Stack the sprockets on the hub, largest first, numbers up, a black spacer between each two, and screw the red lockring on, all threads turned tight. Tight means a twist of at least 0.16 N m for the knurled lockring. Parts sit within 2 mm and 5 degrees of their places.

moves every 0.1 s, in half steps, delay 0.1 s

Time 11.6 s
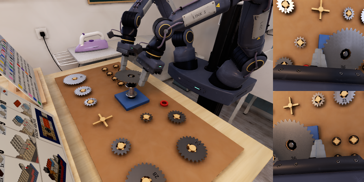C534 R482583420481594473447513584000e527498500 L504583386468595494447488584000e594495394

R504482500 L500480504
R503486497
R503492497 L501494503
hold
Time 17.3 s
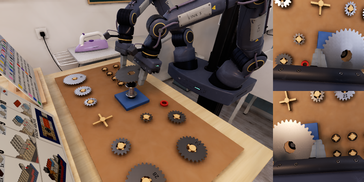C534 R483583419489597481447510584000e524500496 L504583387477597501445486582000e591498392

R511502494488484514500 L515502521489486517500
R514502493484482517500 L518504525487482521500
R514502493484482517500 L517504522489482522500
R512502492488486514500 L512500520493488517500
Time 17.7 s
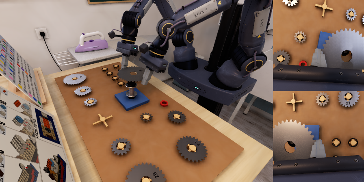C534 R483584419480594471437511577000e527498500 L508584389466593489438486577000e597493397

R510500491493490508500 L507498516496494511500
R510498491
R509498493497498501500
L496498509501500503500
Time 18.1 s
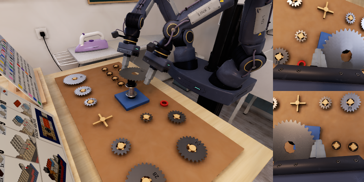C534 R484584419477591467433510573000e528497503 L510585391461591484435485574000e600490402

hold
hold
R501496487 L488496504
R492496482496498500500 L479496498
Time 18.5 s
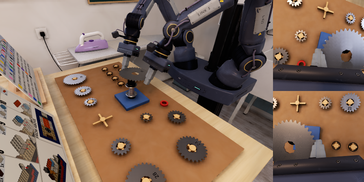C534 R484584419476591466433509573000e528496503 L510585391461591484435485574000e600490402

R487498480 L474498496499500502500
R490498481 L475496497
R500498485 L484496502
R506496490 L491494505
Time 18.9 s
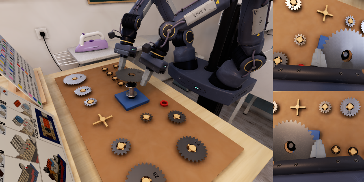C534 R479584417476591465432510573000e526498501 L506585388462591483434486574000e596492402

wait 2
R509498493
R509502493 L494500509500502504500
R510506491496500500500 L496504509
R512506492 L497504507
